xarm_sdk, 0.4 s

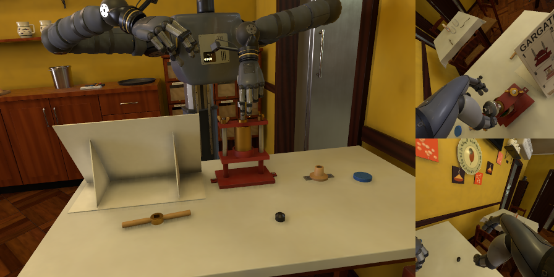R 525 -248 435, 21 54 -81, 93 15 34, 59, tips 15 10 124, 24 84 125, 6 84 125, -10 40 66, -22 39 60. L 429 -37 264, -22 10 -97, -88 42 24, 59, tips 16 -7 125, 24 -81 125, 6 -81 126, -10 -40 66, -21 -40 59. Camera 1201 -457 465, -89 33 -33, 37 93 -6
right.set_servo_cartesian([525.4, -247.9, 434.9, 157.5, -28.2, 110.5])
right.set_gripper_position(527)
right.move_thumb(14.7, 9.5, 124.3)
right.move_index(23.9, 83.7, 125.5)
right.move_middle(6.0, 84.3, 125.3)
right.move_ring(-9.9, 40.5, 65.8)
right.move_little(-21.5, 38.9, 59.6)
left.set_servo_cartesian([428.8, -36.8, 263.5, 166.0, 0.0, -115.6])
left.set_gripper_position(523)
left.move_thumb(15.7, -7.2, 124.8)
left.move_index(23.8, -81.1, 125.5)
left.move_middle(5.9, -81.4, 125.8)
left.move_ring(-9.9, -40.2, 65.8)
left.move_little(-21.1, -39.5, 59.0)

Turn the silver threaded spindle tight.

right.set_servo_cartesian([526.4, -247.5, 434.4, 157.6, -28.2, 110.4])
right.set_gripper_position(523)
right.move_thumb(14.7, 9.4, 124.3)
right.move_index(24.0, 84.0, 125.5)
right.move_middle(6.0, 84.4, 125.3)
right.move_ring(-9.9, 40.5, 65.7)
right.move_little(-21.2, 39.0, 59.1)
left.set_servo_cartesian([455.3, -47.4, 261.6, 166.3, -0.1, -115.5])
left.set_gripper_position(452)
left.move_thumb(14.9, -16.2, 124.3)
left.move_index(23.8, -80.9, 125.5)
left.move_middle(5.8, -81.5, 125.8)
left.move_ring(-9.9, -40.0, 65.4)
left.move_little(-21.2, -38.7, 59.7)
